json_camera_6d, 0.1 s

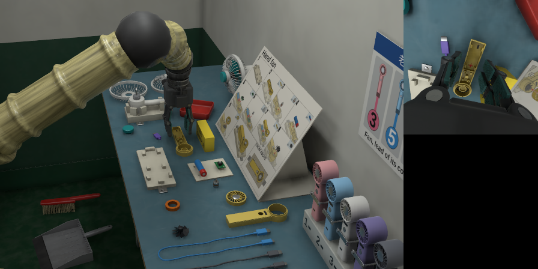R -73 -23 1771, -2 86 52, 97 -11 23, 48. Base. Camera 929, 2 -86 -51
{"arm": {"position": [-0.073, -0.023, 1.771], "rotation": [-0.255, -0.503, 0.826, 0.967, -0.114, 0.230], "gripper": 0.048}, "base": [0.000, 0.000, 0.000]}

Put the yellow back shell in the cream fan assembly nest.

{"arm": {"position": [-0.073, -0.008, 1.779], "rotation": [-0.245, -0.506, 0.827, 0.969, -0.112, 0.219], "gripper": 0.048}, "base": [0.000, 0.000, 0.000]}
